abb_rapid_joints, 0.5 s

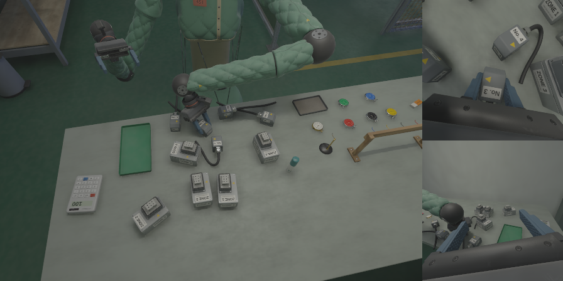R joints 13 29 17 141 -120 67 -12, 635 -321 268, 85 51 -10, 52 -84 17, 110. L joints 93 20 -103 105 68 -98 135, 745 -19 29, 32 36 -87, 75 -66 0, 42. Torso joints 561. Camera 1344 15 875, -53 -1 -85, 0 100 -1
T_ROB_R: MoveAbsJ [12.8,29.4,16.8,140.8,-120.4,67.1,-12.0], vmax, fine, tool0;
T_ROB_R: g_MoveTo 110.0;
T_ROB_L: MoveAbsJ [92.7,19.5,-103.3,104.9,67.9,-97.7,134.6], vmax, fine, tool0;
T_ROB_L: g_MoveTo 41.8;
Set_torso [561.1];

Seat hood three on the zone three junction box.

T_ROB_R: MoveAbsJ [12.9,29.4,16.8,140.8,-120.5,67.2,-11.9], vmax, fine, tool0;
T_ROB_L: MoveAbsJ [95.6,21.2,-106.1,110.3,62.4,-93.8,125.8], vmax, fine, tool0;
T_ROB_L: g_MoveTo 32.1;
